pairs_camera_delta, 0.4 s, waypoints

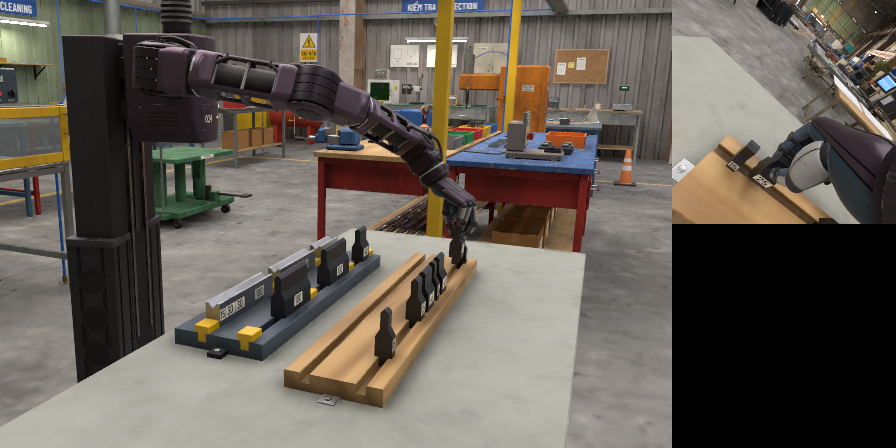R 255 18 1318, -2 97 23, 92 11 -37, 7, tips 13 29 104, 19 49 105, 6 49 106, -8 33 48, -18 34 43. Base. Camera 404, 2 -98 -22

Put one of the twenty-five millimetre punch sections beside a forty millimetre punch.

position x=-38 y=-15 z=+3 grip=-7 thumb thumb_x=+2 thumb_y=+16 thumb_z=-6 index index_x=-1 index_y=-8 index_z=-3 middle middle_x=-1 middle_y=-8 middle_z=-3 ring ring_x=-1 ring_y=+2 ring_z=-2 little little_x=+0 little_y=+2 little_z=+0 | base forward=+0 left=+0 turn_left=+0.0
